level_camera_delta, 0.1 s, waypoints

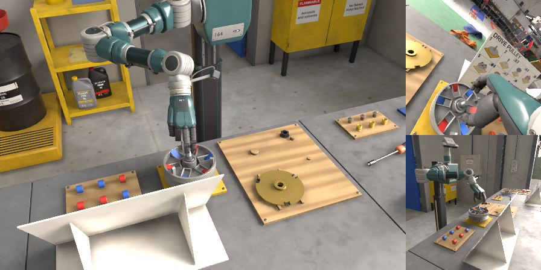R -60 653 805, -2 100 0, 11 0 -99, 57, tips 15 10 125, 23 83 126, 6 83 125, -10 40 65, -22 40 58. Base. Camera 1670, -2 62 79, 100 3 0

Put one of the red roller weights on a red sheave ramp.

R500498499500500500500t500501500i500500500m500500500r500500501l500500502 B499500500
